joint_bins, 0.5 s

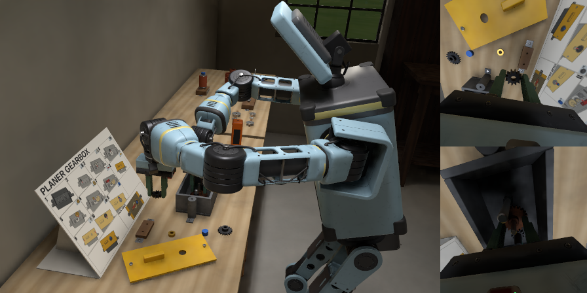R joints 111 7 -113 85 -84 68 -14, 472 2 48, 0 0 -100, -100 1 0, 35. L joints 111 33 -97 81 94 -86 136, 562 207 146, 0 1 -100, 100 -2 0, 33. Torso joints 475. Base. Camera 231 1200 815, 13 -89 -44, -99 -16 4

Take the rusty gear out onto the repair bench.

126 127 127 126 126 127 128 0 128 128 128 128 128 128 128 0 128 128 128 128
